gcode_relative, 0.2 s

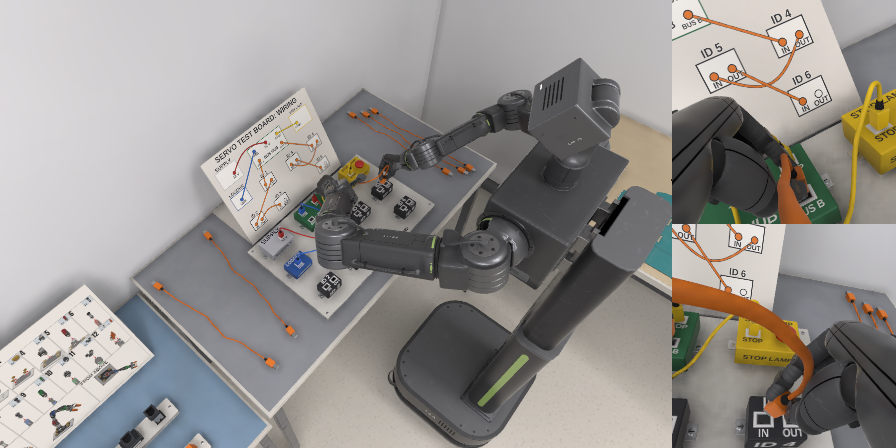R 509 -69 887, 12 38 -92, 90 -42 -6, 0, tips -2 38 100, 17 42 104, 6 38 53, -8 36 47, -18 35 43. L 605 46 859, 5 -40 -92, -100 4 -7, 2, tips 12 -28 104, 13 -47 105, 5 -37 53, -8 -36 47, -18 -35 43. Base. Camera -21 725 2067, 37 -40 -84, -75 -66 -2

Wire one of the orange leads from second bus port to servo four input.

T1 G91 G1 X-0.3 Y-0.2 Z0.2
T2 G91 G1 X-0.1 Y-0.2 Z-2.1 A0.0 B0.0 C0.0 S0.2
